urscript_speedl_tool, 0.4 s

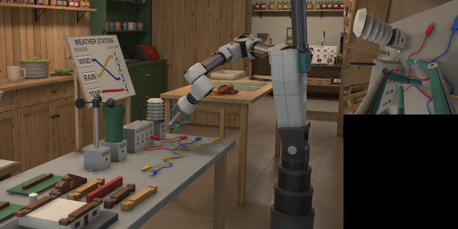R -19 454 2200, -54 69 49, 46 73 -51, 52, tips 0 53 154, 19 11 200, -19 12 200. Base. Camera 1305, 0 18 98, 100 -1 0

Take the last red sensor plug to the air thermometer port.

speedl(in_tool([0.089, -0.027, 0.022, -0.13, 0.71, 0.80]), a=5)
rq_move(178)
set_thumb([0.000, 0.000, 0.000])
set_index([0.000, 0.000, 0.000])
set_middle([0.000, 0.000, 0.000])
set_base([0.000, 0.000, 0.000])
